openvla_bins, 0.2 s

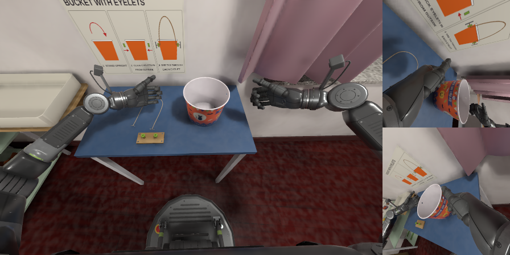R 207 -86 451, -93 34 13, -11 -60 79, 0, tips 64 96 80, 22 60 91, 5 61 95, -12 58 91, -29 52 78. L -112 -142 512, 100 -5 -5, -3 41 -91, 0, tips 65 -96 80, 22 -61 90, 5 -62 95, -12 -57 90, -29 -52 78. Base. Head -2 47. Camera 491, 0 -54 -84

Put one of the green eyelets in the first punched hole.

129 130 125 153 141 125 0 128 128 128 128 128 128 128 128 128 128 128 128 128 128 128 125 126 130 147 114 124 0 128 128 128 128 128 128 128 128 128 128 128 128 128 128 128 128 128 128 128 128
